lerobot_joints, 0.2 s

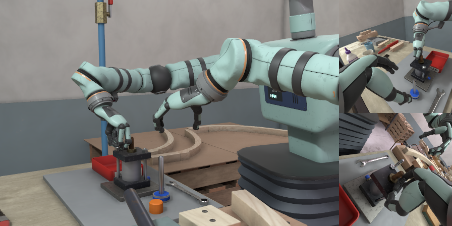R joints 81 32 -56 61 141 -103 -43, 547 -43 112, 0 1 -100, -46 89 1, 3, tips 18 27 90, 16 49 92, 6 37 53. L joints 54 76 -36 130 91 -61 85, 449 129 200, -11 -56 -82, -98 20 0, 60, tips 12 -3 105, 20 -75 105, 6 -76 105. Torso joints 222. Base. Camera 705 865 346, -30 -94 -15, -95 31 0
{"right_j1.pos": 81.4, "right_j2.pos": 31.8, "right_j3.pos": -55.6, "right_j4.pos": 60.6, "right_j5.pos": 141.4, "right_j6.pos": -103.1, "right_j7.pos": -43.5, "right_grip.pos": 4, "right_thumb_x.pos": 17.7, "right_thumb_y.pos": 26.9, "right_thumb_z.pos": 90.4, "right_index_x.pos": 16.0, "right_index_y.pos": 48.6, "right_index_z.pos": 91.8, "right_middle_x.pos": 5.8, "right_middle_y.pos": 36.8, "right_middle_z.pos": 53.2, "left_j1.pos": 54.5, "left_j2.pos": 75.7, "left_j3.pos": -36.1, "left_j4.pos": 130.0, "left_j5.pos": 91.3, "left_j6.pos": -60.8, "left_j7.pos": 85.3, "left_grip.pos": 75, "left_thumb_x.pos": 12.3, "left_thumb_y.pos": -2.8, "left_thumb_z.pos": 104.9, "left_index_x.pos": 20.4, "left_index_y.pos": -75.3, "left_index_z.pos": 105.1, "left_middle_x.pos": 5.6, "left_middle_y.pos": -75.6, "left_middle_z.pos": 105.2, "t1.pos": 221.5, "forward.pos": 0.0, "left.pos": 0.0, "turn_left.pos": 0.0}

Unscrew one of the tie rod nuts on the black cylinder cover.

{"right_j1.pos": 82.3, "right_j2.pos": 30.2, "right_j3.pos": -55.8, "right_j4.pos": 57.9, "right_j5.pos": 143.3, "right_j6.pos": -106.5, "right_j7.pos": -45.6, "right_grip.pos": 1, "right_thumb_x.pos": 17.1, "right_thumb_y.pos": 27.4, "right_thumb_z.pos": 89.9, "right_index_x.pos": 16.0, "right_index_y.pos": 48.1, "right_index_z.pos": 91.3, "right_middle_x.pos": 5.8, "right_middle_y.pos": 37.3, "right_middle_z.pos": 52.7, "left_j1.pos": 54.4, "left_j2.pos": 75.8, "left_j3.pos": -36.1, "left_j4.pos": 130.0, "left_j5.pos": 91.3, "left_j6.pos": -60.7, "left_j7.pos": 85.1, "left_grip.pos": 75, "left_thumb_x.pos": 12.4, "left_thumb_y.pos": -2.5, "left_thumb_z.pos": 104.8, "left_index_x.pos": 20.4, "left_index_y.pos": -74.9, "left_index_z.pos": 105.1, "left_middle_x.pos": 5.6, "left_middle_y.pos": -75.8, "left_middle_z.pos": 105.3, "t1.pos": 221.5, "forward.pos": 0.1, "left.pos": 0.1, "turn_left.pos": 0.0}
